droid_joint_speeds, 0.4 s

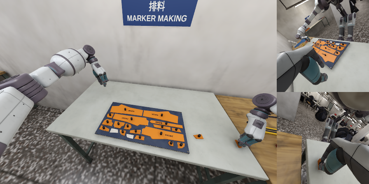R joints 94 67 -82 79 113 -105 -133, 580 -522 30, -6 4 -100, -82 56 8, 0, tips 22 43 153, 24 73 155, 9 54 88. L joints 103 46 -67 53 115 -107 -103, 786 423 174, -4 -6 -100, 43 90 -7, 13, tips 21 -35 154, 23 -81 155, 9 -54 92. Torso joints 438. Base. Camera 220 17 603, 76 15 -63, 20 -98 0

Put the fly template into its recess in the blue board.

[0.13, 0.08, 0.00, 0.27, 0.18, 0.08, 0.41, 1.00, 0.000, 0.000, 0.000, 0.000, 0.000, 0.000, 0.000, 0.000, -0.010, 0.00, 0.00, 0.00, 0.00, 0.00, 0.00, 0.00, 0.89, 0.000, 0.000, 0.000, 0.000, 0.000, 0.000, 0.000, 0.000, 0.000, -0.001, 0.000, 0.000, 0.000]
